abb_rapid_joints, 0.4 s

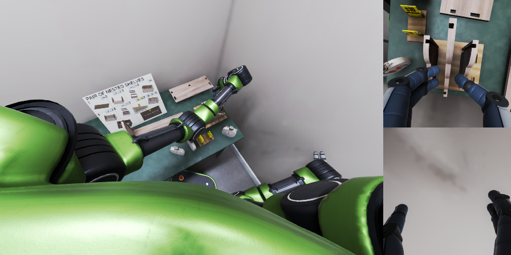R joints 55 -12 127 -28 -80 -58, 317 -611 191, 57 -56 -60, 82 41 41, 126, tips 0 -75 146, 12 74 147, -12 74 147. L joints -33 43 60 -41 -102 -121, 615 -35 194, -21 17 -96, 75 66 -5, 24, tips 0 21 145, 12 -20 147, -12 -20 147. Torso joints 678. Base. Camera 93 11 861, 41 9 -91, 21 -98 0
T_ROB_R: MoveAbsJ [54.9,-11.9,126.7,-28.3,-80.1,-57.7], vmax, fine, tool0;
T_ROB_R: g_MoveTo 126.1;
T_ROB_R: Set_thumb [0.0,-74.9,145.6];
T_ROB_R: Set_index [11.5,73.7,146.7];
T_ROB_R: Set_middle [-11.5,73.7,146.7];
T_ROB_L: MoveAbsJ [-32.7,43.1,60.4,-40.5,-101.6,-121.2], vmax, fine, tool0;
T_ROB_L: g_MoveTo 23.8;
T_ROB_L: Set_thumb [0.0,21.0,145.3];
T_ROB_L: Set_index [11.5,-19.8,146.7];
T_ROB_L: Set_middle [-11.5,-20.0,146.8];
Set_torso [677.7];
Set_base [0.0,0.0,0.0];

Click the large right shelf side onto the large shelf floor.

T_ROB_R: Set_thumb [0.0,-74.8,145.6];
T_ROB_R: Set_index [11.5,73.6,146.8];
T_ROB_R: Set_middle [-11.5,73.6,146.8];
T_ROB_L: MoveAbsJ [-32.7,42.8,59.1,-40.3,-100.5,-120.1], vmax, fine, tool0;
T_ROB_L: g_MoveTo 23.5;
T_ROB_L: Set_thumb [0.0,20.6,145.3];
T_ROB_L: Set_index [11.5,-19.9,146.6];
T_ROB_L: Set_middle [-11.5,-19.6,146.7];
